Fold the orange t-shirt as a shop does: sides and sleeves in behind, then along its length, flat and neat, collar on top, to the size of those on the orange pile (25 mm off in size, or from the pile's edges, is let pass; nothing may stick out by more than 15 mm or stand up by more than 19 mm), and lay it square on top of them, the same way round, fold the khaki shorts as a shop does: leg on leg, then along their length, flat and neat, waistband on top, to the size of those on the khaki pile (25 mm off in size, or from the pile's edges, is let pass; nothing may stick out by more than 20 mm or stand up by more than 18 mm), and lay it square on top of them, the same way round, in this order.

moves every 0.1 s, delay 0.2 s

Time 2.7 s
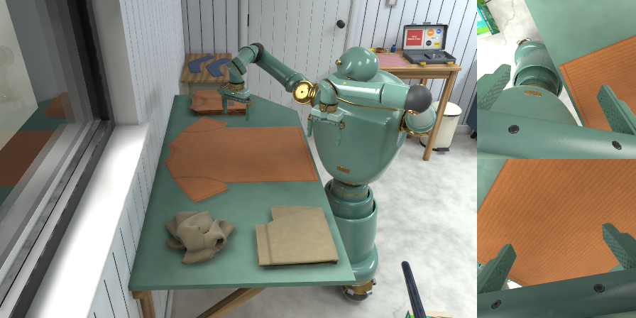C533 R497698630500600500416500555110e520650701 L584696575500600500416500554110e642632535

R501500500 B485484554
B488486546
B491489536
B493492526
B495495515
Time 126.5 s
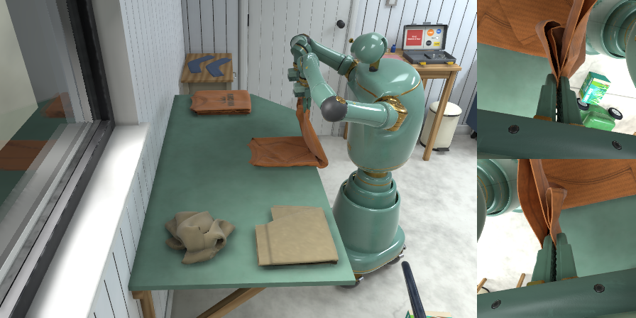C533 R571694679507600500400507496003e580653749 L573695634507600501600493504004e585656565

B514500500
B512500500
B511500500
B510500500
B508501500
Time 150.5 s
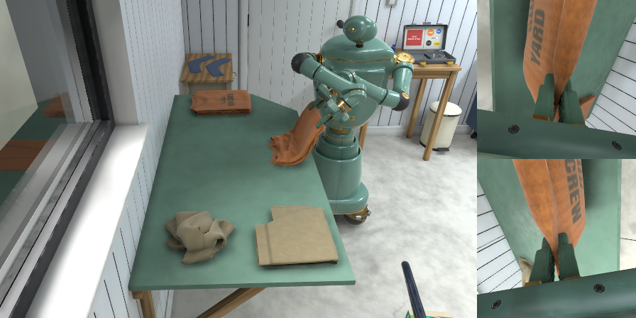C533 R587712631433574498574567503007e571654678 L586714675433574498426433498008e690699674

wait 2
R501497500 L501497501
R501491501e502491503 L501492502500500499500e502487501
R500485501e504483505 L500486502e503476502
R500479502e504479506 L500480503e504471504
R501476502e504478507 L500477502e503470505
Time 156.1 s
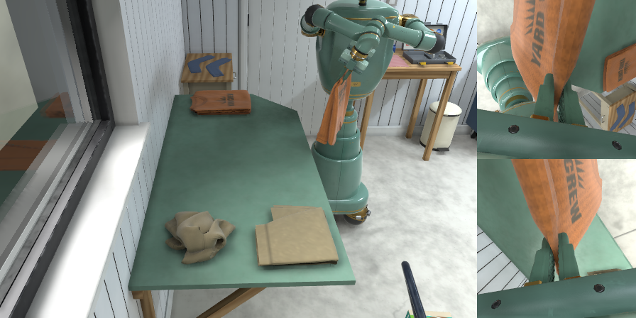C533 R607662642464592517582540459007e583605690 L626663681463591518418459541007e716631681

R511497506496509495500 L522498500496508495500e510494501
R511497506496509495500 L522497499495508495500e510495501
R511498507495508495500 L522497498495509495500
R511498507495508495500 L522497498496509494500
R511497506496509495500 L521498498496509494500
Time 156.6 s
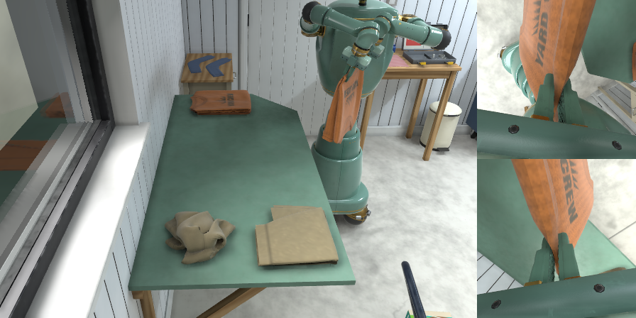C533 R613661646476596516578529444007e580602691 L639662681474595516423470556007e722628682

R511497506496509495500 L521498497495509495500
R511497506495509495500 L521498497495508495500
R510498506495509496500 L520498497496508495500
R509498506495508496500 L519498496495509495500
R509498506496508495500 L518498496495509495500
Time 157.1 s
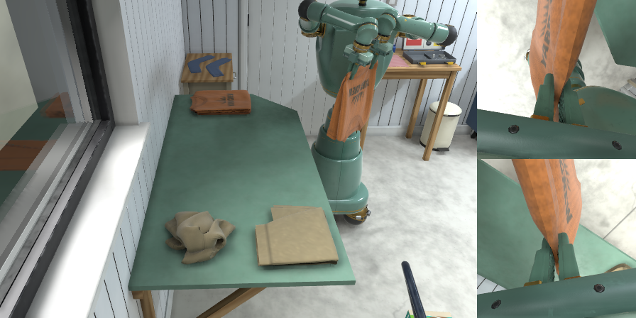C533 R619660649487599510569517430007e576600694 L650661679486598511431482570007e728624683

R509498506496509495500 L516498496496508495500
R508498506495509495500 L515498495496508495500e504499501
R507498506495508495500e492494506 L514499495495509495500e504499501
R506499506496508495500e493493506 L512499495495509495500e504497501
R505499505495509496500 L510499495494509496500
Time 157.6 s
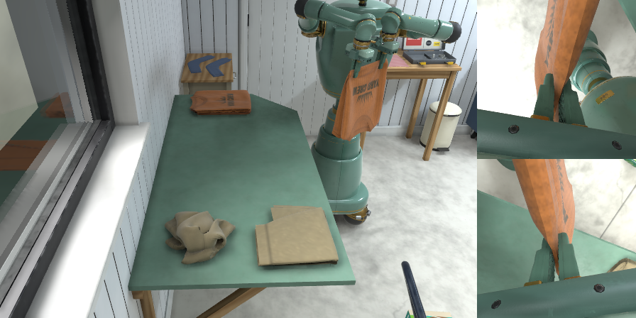C533 R624660652496600503558505419007e571598696 L660661677496600505442494581007e732622684

R504500505494509498500 L509500494494509498500
R504499505494509498500 L509499492494509498500
R504499505494509498500 L509499491493509498500
R504499506493509498500 L508499491493509498500
R504500506493509498500 L508499490493509498500
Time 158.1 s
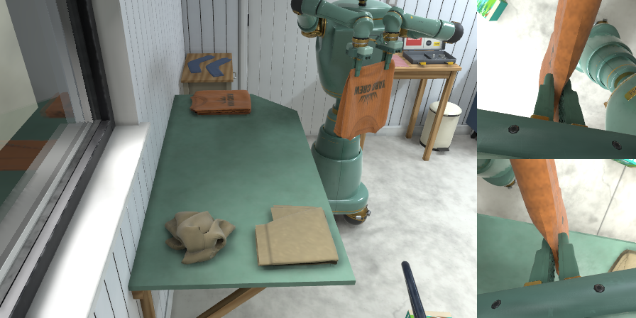C533 R627660654502600494544494410007e568594699 L666661673501600495457506590007e735622685

R503499505494510498500 L508500490494509499500
R503499505494510499500 L508500489494509499500
R503499505494509499500 L507499488493509498500
R503500505494509498500 L506499489493509498500
R502499505494509498500 L505500490493509498500
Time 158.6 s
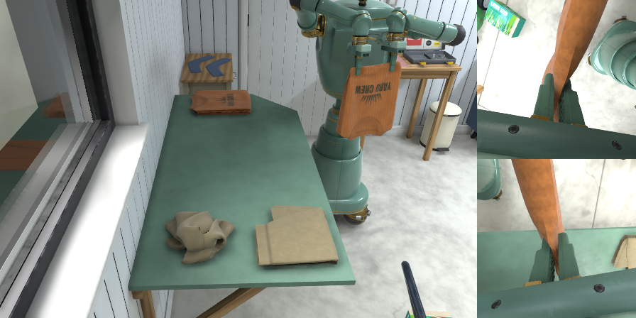C533 R629660657503598483529482406007e567590703 L670661668502599484471516594007e738625685

R501499504494509498500 L504499490494509498500e504513500
R501499503493509498500 L504499491494509498500
R501500503493509499500 L503499492493509498500
R501499503494509499500 L502499493493509498500
R500499502494509498500 L501499494494508499500
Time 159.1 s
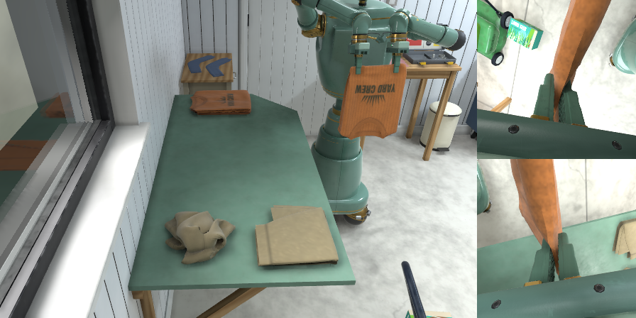C533 R630660659502595470510470405007e567585706 L673661661501596471490529595007e740631685

L500499497496505499500
R500499500499502500500
hold
hold
hold
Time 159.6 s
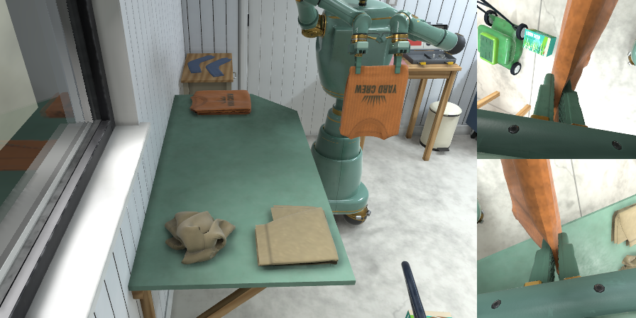C533 R630660659499593462499462407007e569582708 L673661659500593463501537593007e741635686

hold
hold
hold
hold
hold
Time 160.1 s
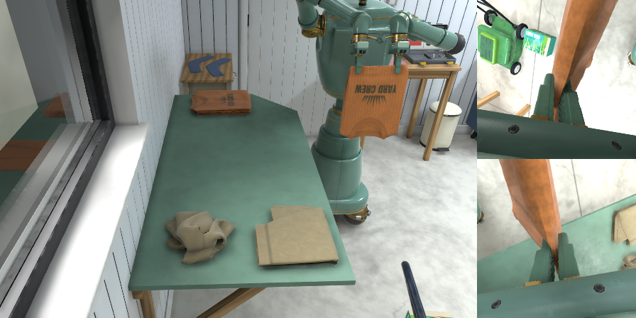C533 R630660659499593462499462407007e570582708 L673661659500593463501537593007e741634686

B500499498
B500498493
L500499501 B501497486
B501496478
B501495471
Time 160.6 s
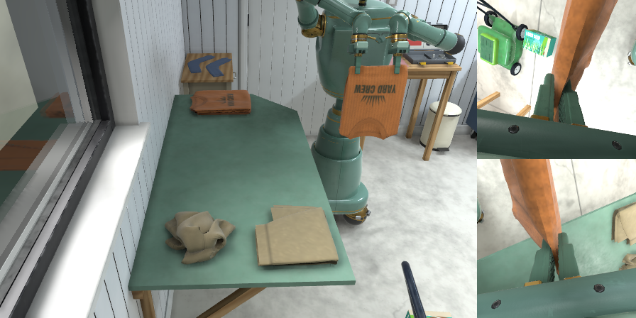C533 R629660660499593462498462407007e569582709 L672661659499593463502537593007e739634685

B501494465
B502492458
B502491452
B502490447
B503489441
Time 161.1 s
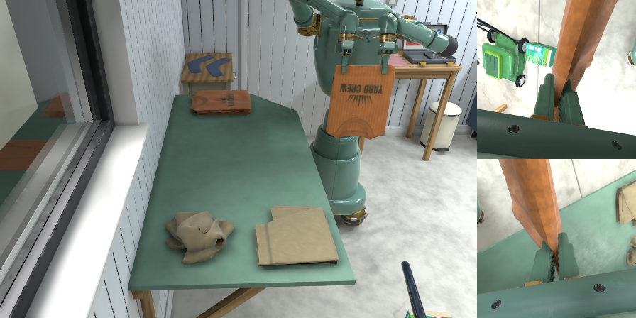C533 R613660663494593463487462408007e559582719 L656660657495593463513537592007e726634675

B503488436
B502487432
B502486428
L500499502 B503486424
B503485421
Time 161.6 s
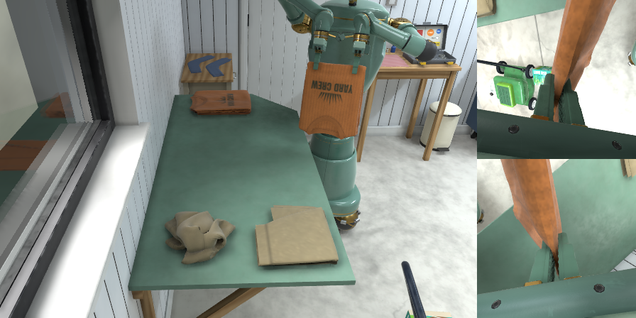C533 R583660674486593465466462414007e543582741 L623661658487593466534537587007e695634660

B503485419
B503485418
B503484417
B503484417
B503484416
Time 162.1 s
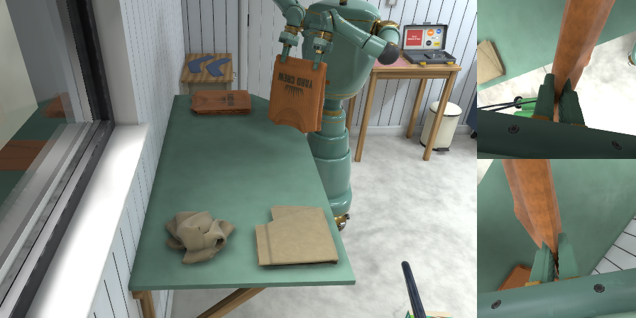C533 R548660699476593471442462428007e531582775 L582661672477593471558537573007e652634652

B503484417
B503485419
B503485420
B503485423
B502486426
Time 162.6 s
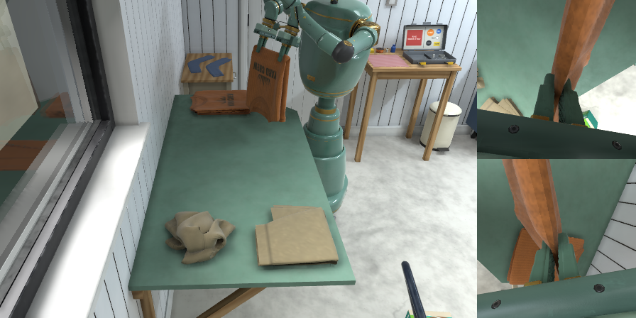C533 R522660735468593480422462449007e529582812 L546661699469593479578537551007e606634658

B502487430
R502499501 B503488434
B503488438
B502489443
B502491449
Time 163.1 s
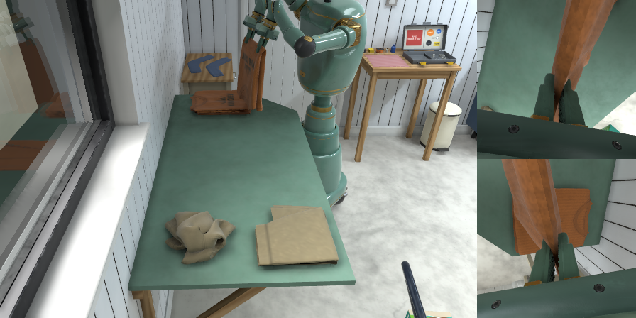C533 R510660772464593489412462472007e537582844 L523661730465593489589537528007e569634674

B502492455
B502492461
B501494468
B501495475
B501496482
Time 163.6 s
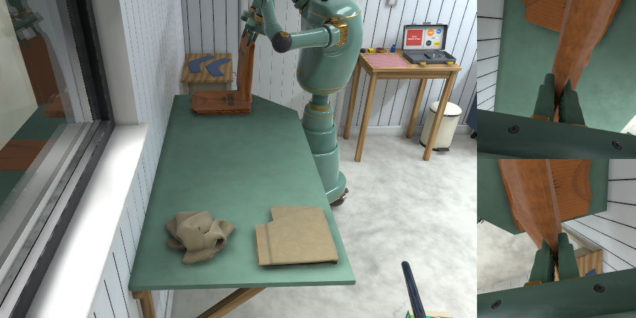C533 R507660796463593495408462488007e548582864 L513661753463593495592537512007e547634691

B501498489
B500499495
hold
hold
hold
